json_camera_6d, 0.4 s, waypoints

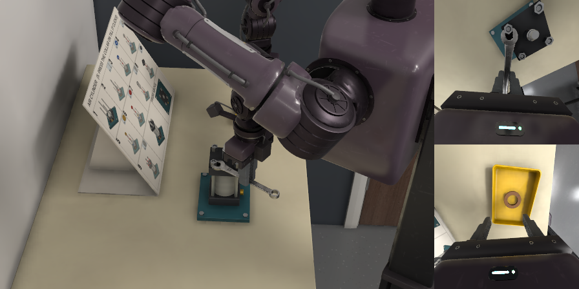R 97 -132 1792, -2 76 65, 99 9 -8, 70. L 64 69 1465, -2 76 65, 62 -50 60, 12. Base. Camera 1995, 2 -76 -65
{"right": {"position": [0.097, -0.132, 1.792], "rotation": [0.123, -0.641, 0.757, 0.992, 0.095, -0.081], "gripper": 0.070}, "left": {"position": [0.064, 0.069, 1.465], "rotation": [-0.781, -0.417, 0.464, 0.624, -0.504, 0.597], "gripper": 0.012}, "base": [0.000, 0.000, 0.000]}

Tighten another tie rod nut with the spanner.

{"right": {"position": [0.097, -0.132, 1.793], "rotation": [0.124, -0.642, 0.756, 0.992, 0.095, -0.082], "gripper": 0.070}, "left": {"position": [0.057, 0.067, 1.466], "rotation": [-0.776, -0.421, 0.470, 0.631, -0.500, 0.594], "gripper": 0.000}, "base": [0.000, 0.000, 0.000]}
